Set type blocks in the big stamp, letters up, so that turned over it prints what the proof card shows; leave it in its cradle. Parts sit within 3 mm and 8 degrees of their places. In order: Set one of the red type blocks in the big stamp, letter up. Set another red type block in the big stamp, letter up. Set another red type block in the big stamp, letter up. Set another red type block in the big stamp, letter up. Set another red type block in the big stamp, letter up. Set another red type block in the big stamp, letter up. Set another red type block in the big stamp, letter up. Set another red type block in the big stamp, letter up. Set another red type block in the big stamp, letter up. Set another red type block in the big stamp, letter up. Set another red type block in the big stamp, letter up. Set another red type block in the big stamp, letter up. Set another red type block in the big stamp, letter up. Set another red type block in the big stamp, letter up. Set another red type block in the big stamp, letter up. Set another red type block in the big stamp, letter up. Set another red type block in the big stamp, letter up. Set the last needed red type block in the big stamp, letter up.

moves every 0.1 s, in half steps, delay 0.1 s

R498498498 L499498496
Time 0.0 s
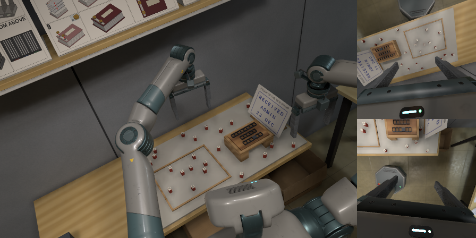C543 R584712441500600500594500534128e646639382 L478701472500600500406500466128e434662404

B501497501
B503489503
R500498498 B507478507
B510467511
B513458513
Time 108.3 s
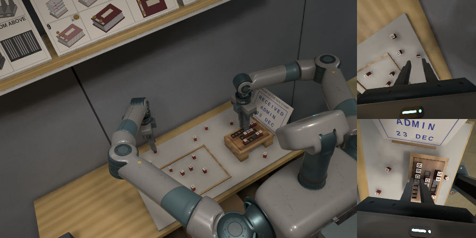C543 R532760496501600499547499412022e617692502 L420766490500600501487499599028e418685404

R514462494 L498520508508500502500
R536462486500498500500 L498520508508500500500
R575464473500496500500 L498514506
R613466460 L499508502
R646470449500494500500
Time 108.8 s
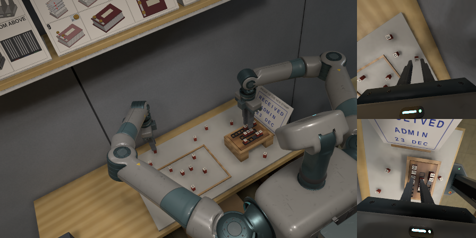C543 R541753493500600499548499412022e626689501 L420770491500600505487495599028e418687404

R664474444500494500503
R676478446500492500500
R679484455498492499500e678506428
R683490471498492499500e677510411
R681498485499494497503e675514397
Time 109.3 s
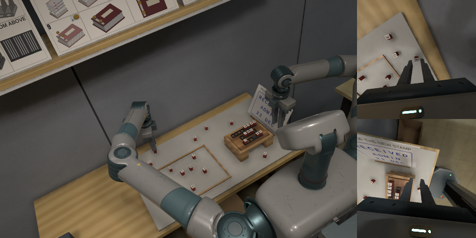C543 R575749485499600500553500415025e660689489 L420770491500600505487495599028e418688404

R673504495499494497500
R649512500499494497500
R609516501
R567516500
R534512500
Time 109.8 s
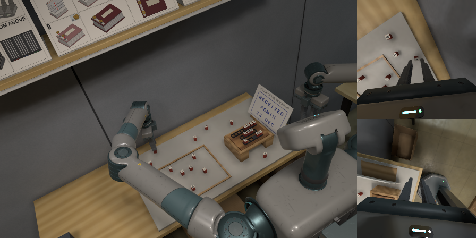C543 R602751485499600499555500417028e685693471 L420770491500600505487495599028e418688404

hold
hold
R501498496
hold
hold
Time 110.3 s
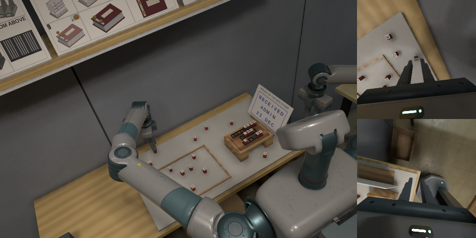C543 R604752485500600499556499417028e686694469 L420770492500600505487495599028e418688404

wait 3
R497498497 L499498496
hold
hold
L499500497
hold
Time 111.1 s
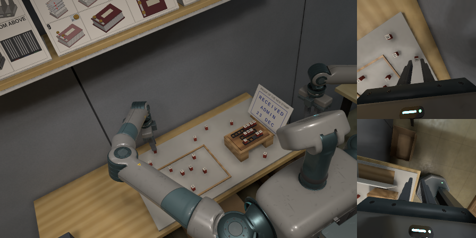C543 R603752485500600499556499417028e686694470 L420770491500600505487495599028e418688403

hold
L500514500500502500500
L499528502500504500500
L499540502
L500540500
L501530498
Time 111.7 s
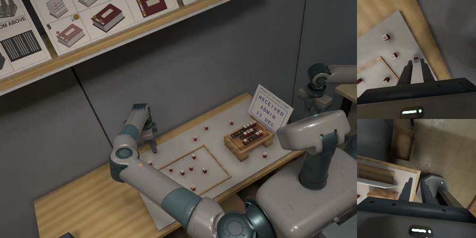C543 R603752485500600499556499417028e686694470 L420775492500600505488495599028e418690405

L501520498
hold
L501502498502502501481
hold
hold
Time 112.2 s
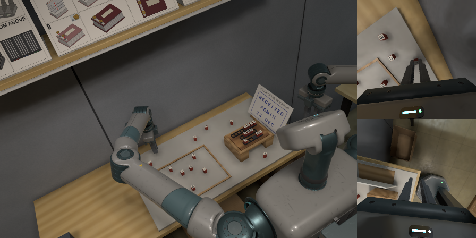C543 R603752485500600499556499417028e686694470 L420778492500600505489495599015e418692405

L499500497500500500500
L499498497
L501486496
L508470496500506500500
L532450497500524500500
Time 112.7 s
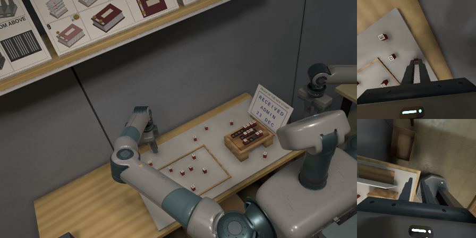C543 R603752485500600499556499417028e686694470 L420777492500600505490495599015e418691405

R501496498 L565440499500548500500
L607442500498576499500
L640448500497600501500
L661456500497614501500
L670460499497622501500
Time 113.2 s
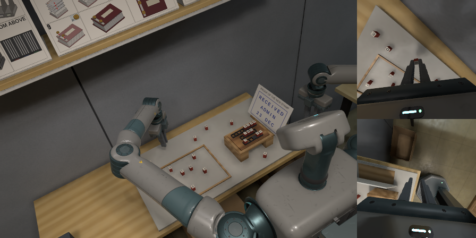C543 R603752485500600499556499417028e686694470 L440766493501600504539496592015e421685407

L673460497498624499500e551476552
L673460497498626499500e559480558
L673462497497626501500
L673462497497626501500
L674460500499626502500
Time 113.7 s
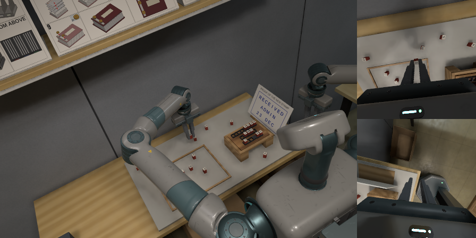C543 R603752485500600499556499417028e686694470 L471760493502600501592498539015e429682415

L672460499499626502500
L672460499500628500500
L672462499500626500500
L670464501500624500500
L661470500502618501500
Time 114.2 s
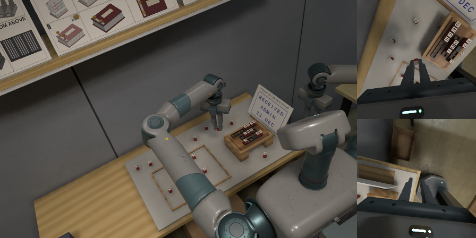C543 R603752485500600499556499417028e686694470 L508752494500600499585499448015e451679431

L637490499502600501500
L603512499502576501500
L564534497500548500500
R497498497 L532544498
L511536497
